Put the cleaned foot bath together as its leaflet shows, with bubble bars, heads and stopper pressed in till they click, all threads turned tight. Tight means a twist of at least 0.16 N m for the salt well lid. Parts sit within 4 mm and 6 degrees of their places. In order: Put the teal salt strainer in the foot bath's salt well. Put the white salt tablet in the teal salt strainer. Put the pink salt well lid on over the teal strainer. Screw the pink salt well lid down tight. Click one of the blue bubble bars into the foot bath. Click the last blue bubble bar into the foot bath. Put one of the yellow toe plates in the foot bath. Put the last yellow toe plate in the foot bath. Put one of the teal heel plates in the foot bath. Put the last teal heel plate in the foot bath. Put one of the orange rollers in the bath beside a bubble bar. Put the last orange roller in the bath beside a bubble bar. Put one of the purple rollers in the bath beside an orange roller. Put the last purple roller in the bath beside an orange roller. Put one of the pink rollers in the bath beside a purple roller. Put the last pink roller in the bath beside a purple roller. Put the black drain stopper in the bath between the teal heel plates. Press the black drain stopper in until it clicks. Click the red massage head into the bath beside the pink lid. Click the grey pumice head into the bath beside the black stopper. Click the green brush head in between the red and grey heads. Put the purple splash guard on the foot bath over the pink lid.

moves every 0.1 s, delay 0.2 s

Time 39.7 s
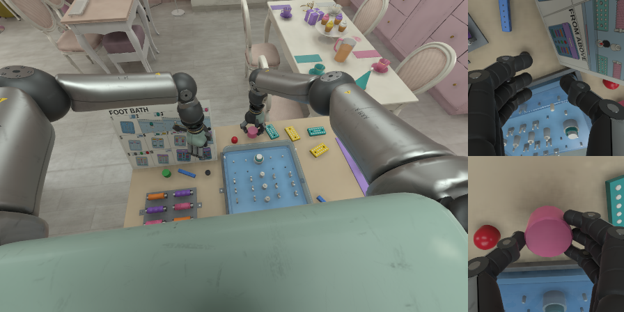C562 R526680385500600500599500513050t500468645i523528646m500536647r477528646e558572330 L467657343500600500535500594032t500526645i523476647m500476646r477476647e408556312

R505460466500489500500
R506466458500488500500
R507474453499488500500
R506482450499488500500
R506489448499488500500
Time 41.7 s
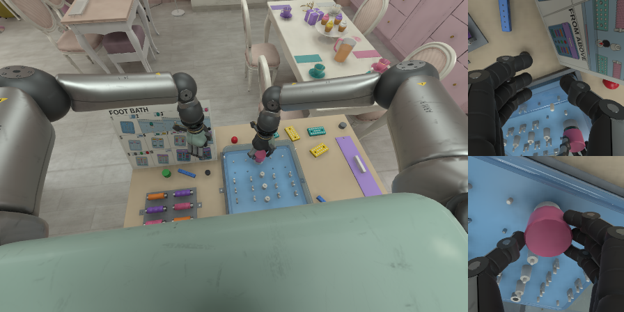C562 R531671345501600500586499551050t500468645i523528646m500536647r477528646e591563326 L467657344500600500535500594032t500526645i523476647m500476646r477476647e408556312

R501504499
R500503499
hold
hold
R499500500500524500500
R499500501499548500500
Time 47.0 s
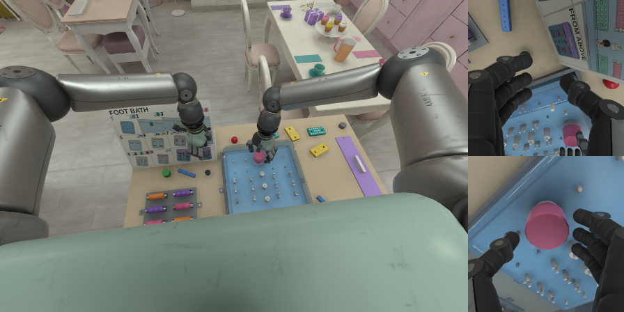C562 R531671345500600499594500465063t500459645i523539647m500539647r477539647e589557328 L467657344500600500535500594032t500526645i523476647m500476646r477476647e408556312

R499506498500447501500t500502500i500498500m500498500r500498500
R500503498500464500500t500505500i500495500m500495500r500495500e494500502
R500501498500482500500t500509500e502507499
R500499499500493500500t500505500i500495500m500495500r500495500
Rt500505500i500495500m500500499r500495500
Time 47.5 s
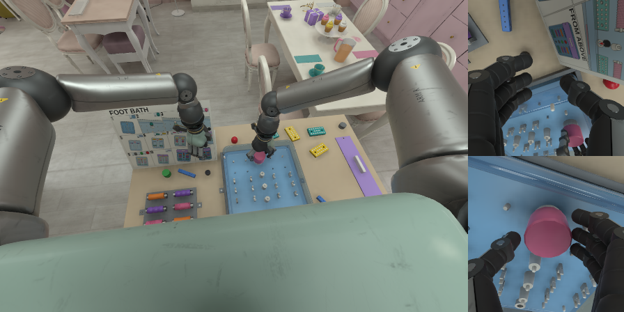C562 R531674345500600500587500548058t500462645i523536647m500537647r477536647e584553330 L467657344500600500535500594032t500526645i523476647m500476646r477476647e408556312

Rt500501500i500495500m500501500r500495500
Rt500506499i500498499m500497499r500498499
Rt500511498i500497499m500492499r500496499
Rt500516496i500495498m500490498r500495498
R500499499501504500500i500496499m500490499r500495499
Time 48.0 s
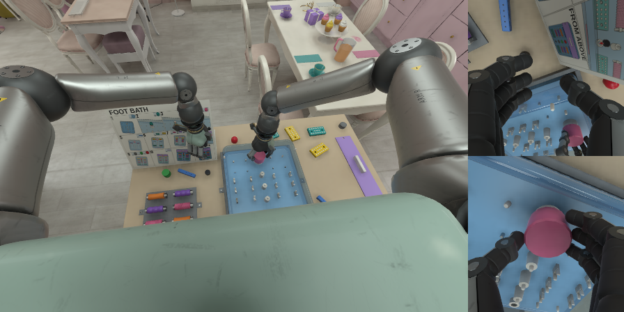C562 R530674345500600500586500552053t500467645i523530646m500537647r477530647e585554329 L467656344500600500535500594032t500526645i523476647m500476646r477476647e408556312

R501499499500525500500t500515496i500495499m500488498r500493498
R501499500500546500500m500487499r500493499
R500499500500554500500i500496500
R500499500500556500500
R500499499500557500500
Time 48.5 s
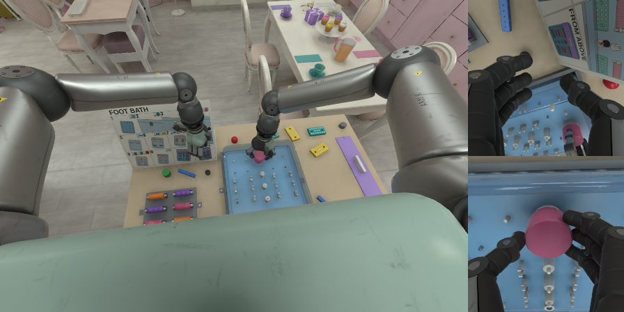C562 R530674345500600500600500507050t500468644i523527645m500537647r477529646e587557328 L467656344500600500535500594032t500526645i523476647m500476646r477476647e408556312

R500499499500557500500
R500499499500557500500
R500499499500557500500e504510496
R500499499500557501500
R499499498500556500500
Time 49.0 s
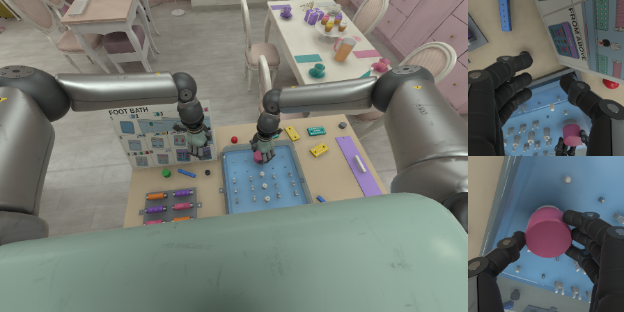C562 R531674346500600500543500410050t500468644i523527646m500537647r477529646e591566325 L467656343500600500535500594032t500526645i523476647m500476646r477476647e407556312

R499499498500556500500
R499499498500558500500
R499499498500558500500e502510496
R498499499500556500500
R498499499500556500500
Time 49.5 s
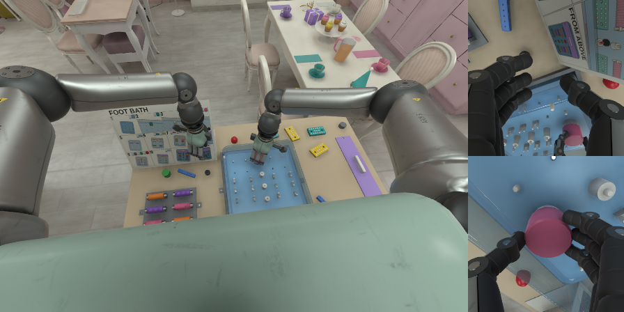C562 R532674346500600500440500420050t500468644i523527646m500536647r477529646e593573322 L467657344500600500535500594032t500526645i523476647m500476646r477476647e407556312

R498499499500557500500e499504499
R497499499500557500500e498499501
R497499499500554500500t500511497i500497499m500491498r500495499
R498499500501537500500t500504500i500499500m500497500r500498500e499502500
R498499500501519500500t500501500i500501500m500501500r500501500
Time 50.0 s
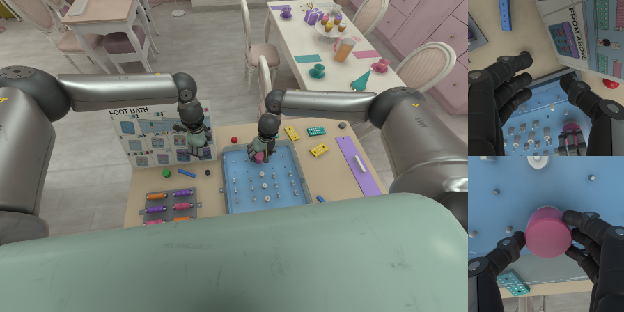C562 R532675345500600500400500503050t500468645i523527646m500536647r477529646e594575321 L467657344500600500535500594032t500526645i523476647m500476646r477476647e407557312

R498499501500507500500t500499500
Ri500502500m500501500r500502500
Ri500502500m500502500
R499499499t500499500i500504500m500504500r500504500
Rt500494500i500509500m500507500r500508500
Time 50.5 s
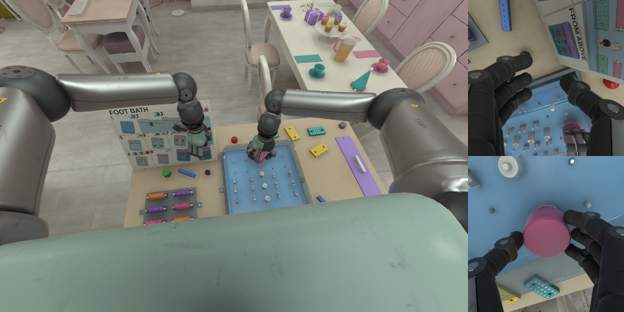C562 R531674345500600500405500530055t500465645i523528646m500537647r477530646e594576321 L467657344500600500535500594032t500526645i523476647m500476646r477476647e407556312

Rt500493500i500509501m500505500r500508500
Rm500502500
Rt500498500m500499500
Rm500497500
R500499499500496500500
R500496499501476500500m500497500e498491504
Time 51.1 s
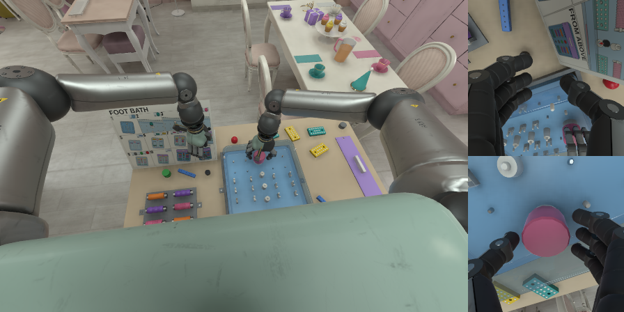C562 R531674345500600500405500530066t500459645i523538647m500543647r477538646e594575321 L467657344500600500535500594032t500526645i523476647m500476646r477476647e407556312

R500493500501454500500e496485507
R499491500500444500500
R499491499500444500500
R499491499500443500500
R499493499501443500500
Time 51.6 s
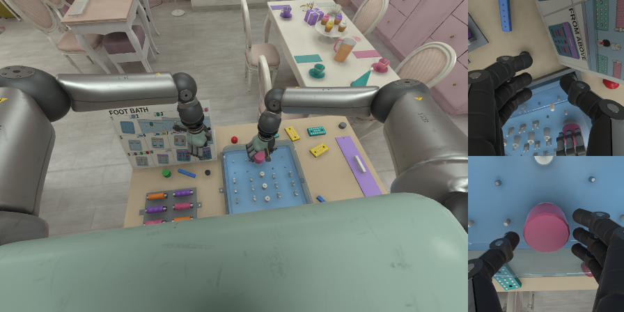C562 R531672345500600500404500473063t500459645i523538647m500540647r477539646e594571323 L467657344500600500535500594032t500526645i523476647m500476646r477476647e407556312

R499496498501444500500e495488505
R500498499500443500500e494485506
R500499499500443500500
R500499499500444500500
R500499499500443500500
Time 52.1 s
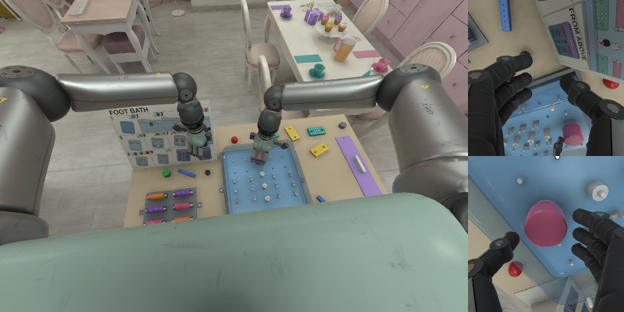C562 R531670345500600500480500402063t500459645i523538647m500539647r477539646e592563325 L467657344500600500535500594032t500526645i523476647m500476646r477476647e407556312

R500500499501443500500
R500502499501444500500e491489505
R499504499500444500500
R499505499500443500500
R499506499500444500500
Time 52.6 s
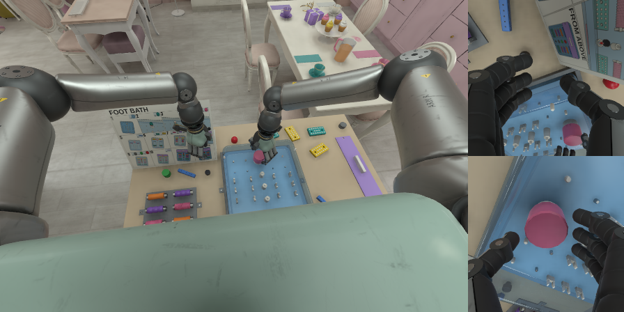C562 R531670345500600500577500436063t500459645i523538647m500539647r477539646e589557327 L467656344500600500535500594032t500526645i523476647m500476646r477476647e407556312

R499507498500443500500
R499506498501447501500t500502500i500498499m500498499r500498500
R500503498501463501500t500505500i500495499m500495499r500495500e499503500
R500500499500483500500t500509500i500495500m500495500e504508498
R500500499500494500500t500505500i500495500m500500501r500495500
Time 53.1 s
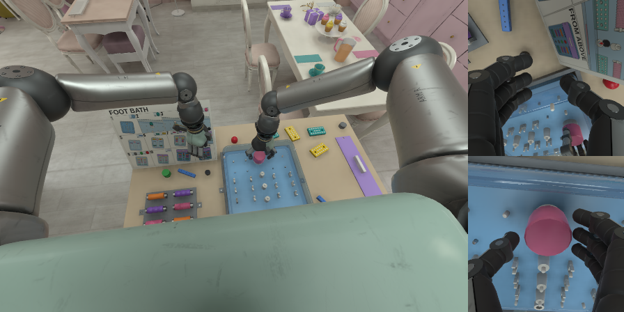C562 R530674345500600500590500543061t500460645i523537646m500538647r477538646e585554329 L467657344500600500535500594032t500526645i523476647m500476646r477476647e408556312

R500500499500498500500t500505500i500495500m500501500r500495500
Rt500505500i500496500r500495500
Rt500503499i500499500m500498499r500499500
R500499499t500509498i500498499m500494499r500498499
Rt500514497i500495499m500491499r500495499
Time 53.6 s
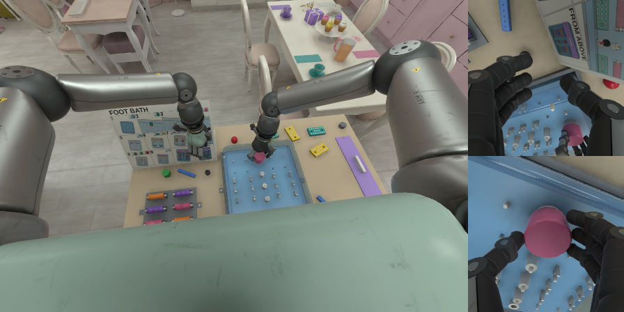C562 R530675345500600500586500552054t500466645i523531646m500538647r477531646e585555329 L467657344500600500535500594032t500526645i523476647m500476646r477476647e407556312

R500499499500504500500t500514497i500495499m500491499
R500499499500524500500t500515496i500494499m500489499r500493499
R501499500500546500500t500515496m500488499
R501499500500555500500
R500499500500557500500
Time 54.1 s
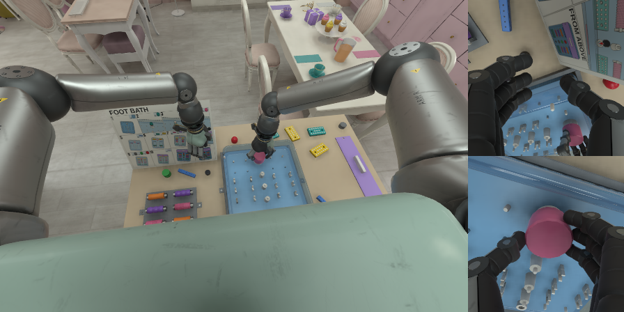C562 R530675345500600500596500528051t500469645i523528646m500537646r477529646e587558328 L467657344500600500535500594032t500526645i523476647m500476646r477476647e408556312

R500499499500557500500
R500499499500557500500
R500499499500556500500
R500499499500556500500e502510497
R500499499500557500500
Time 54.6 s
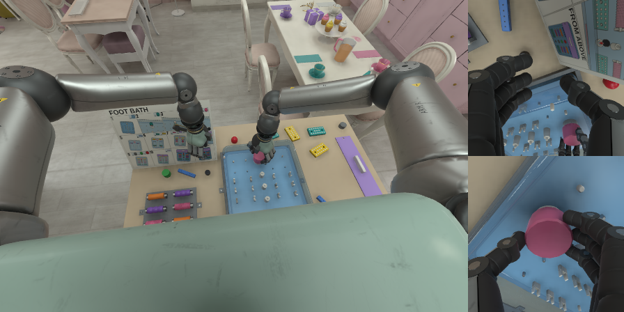C562 R531675346500600500570500429050t500469645i523527646m500537647r477529646e591566325 L467657343500600500535500594032t500526645i523476647m500476646r477476647e407556312

R499499498500557500500
R499499498500558500500
R499499498500558501500
R499499498500556501500
R498499499499556500500e500508497
